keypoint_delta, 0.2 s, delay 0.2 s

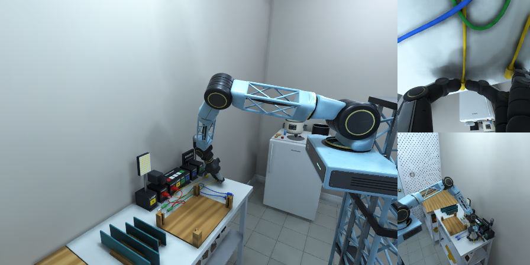R 131 694 1266, 36 89 29, -51 -7 85, 6, tips 0 -17 157, 30 113 167, 0 12 160, -30 111 167. Camera 710, 0 28 96, 100 -1 0

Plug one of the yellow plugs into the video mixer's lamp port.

R499448498500500504506501493t500515491i500491506m500476485r500487507
